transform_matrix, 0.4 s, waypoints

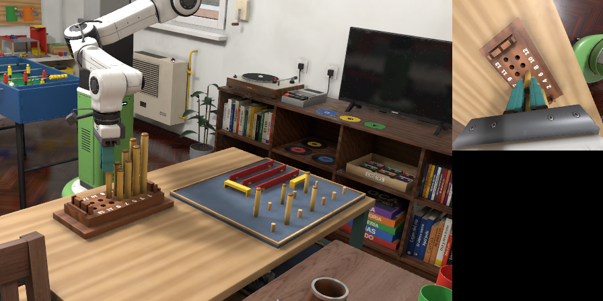R 575 -473 141, 0 0 -100, -92 39 0, 15. Base. Camera 1621 -1225 658, -61 72 -33, 74 66 8
matrix: -0.387 -0.922 0.003 0.575 -0.922 0.387 0.003 -0.473 -0.004 -0.002 -1.000 0.141; gripper: 0.015
base: 0.000 0.000 0.000

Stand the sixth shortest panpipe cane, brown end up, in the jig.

matrix: -0.387 -0.922 -0.001 0.576 -0.922 0.387 -0.005 -0.473 0.005 -0.001 -1.000 0.121; gripper: 0.000
